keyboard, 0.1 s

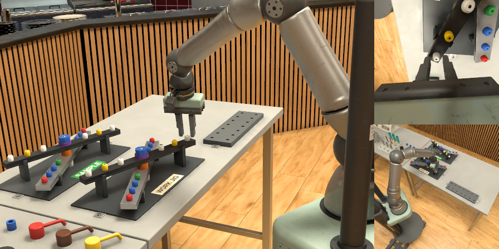R -22 519 1425, 5 98 17, -96 0 28, 25. Base. Camera 1422, -1 33 94, 100 4 0

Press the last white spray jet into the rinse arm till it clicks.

> r1 k3 j1
